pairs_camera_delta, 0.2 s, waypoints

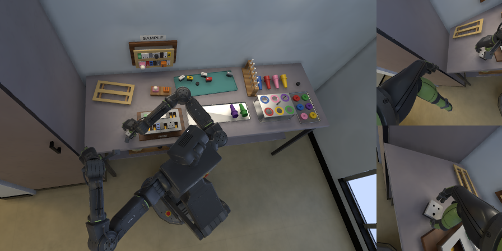R -371 41 1411, -11 41 90, -79 -59 17, 56, tips 15 11 124, 24 82 126, 7 82 125, -10 40 66, -22 38 59. L -436 164 1060, -11 42 90, 63 73 -27, 96, tips 15 12 123, 21 -106 124, 4 -106 125, -13 -107 122, -28 -104 102. Base. Camera 1377, 11 -42 -90

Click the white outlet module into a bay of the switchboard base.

R: position x=-1 y=+3 z=+6 rotation rx=+0.0 ry=+0.0 rz=+0.0 grip=-1 thumb thumb_x=+0 thumb_y=+0 thumb_z=+0 index index_x=+0 index_y=+0 index_z=+0 middle middle_x=+0 middle_y=+0 middle_z=+0 ring ring_x=+0 ring_y=+0 ring_z=+0 little little_x=+1 little_y=+0 little_z=+0 | L: position x=+0 y=+0 z=+0 | base forward=+0 left=+0 turn_left=+0.0
